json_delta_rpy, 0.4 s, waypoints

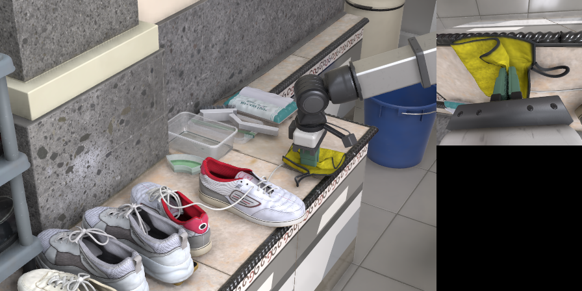R 301 -625 479, -14 -1 -99, 98 14 -14, 4. Camera 1646 -22 1394, -72 -46 -52, -54 84 0

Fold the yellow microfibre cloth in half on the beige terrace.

{"arm": {"position": {"x": 0.4, "y": -0.3, "z": 1.5}, "rotation": {"roll": 0.1, "pitch": 0.1, "yaw": 0.5}, "grip": 0.47}}
